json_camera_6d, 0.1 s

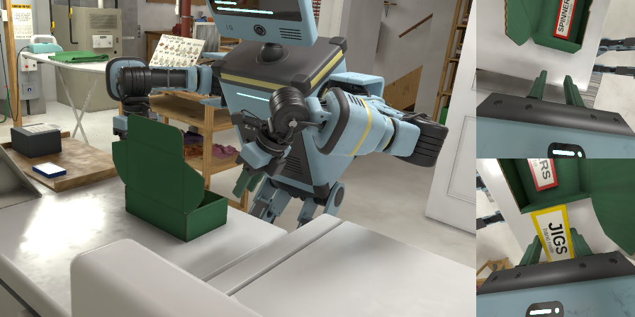R -266 3 1191, -6 94 33, -64 22 -74, 54. L 15 63 968, -39 74 55, 63 -22 75, 34. Base. Camera 517, 7 -94 -33
{"right": {"position": [-0.266, 0.003, 1.191], "rotation": [0.769, 0.252, -0.587, -0.636, 0.221, -0.739], "gripper": 0.054}, "left": {"position": [0.015, 0.063, 0.968], "rotation": [-0.675, -0.635, 0.375, 0.626, -0.225, 0.746], "gripper": 0.034}, "base": [0.000, 0.000, 0.000]}

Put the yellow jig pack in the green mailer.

{"right": {"position": [-0.224, 0.015, 1.158], "rotation": [0.770, 0.249, -0.587, -0.635, 0.218, -0.741], "gripper": 0.044}, "left": {"position": [0.015, 0.063, 0.968], "rotation": [-0.675, -0.636, 0.375, 0.626, -0.224, 0.747], "gripper": 0.034}, "base": [0.000, 0.000, 0.000]}
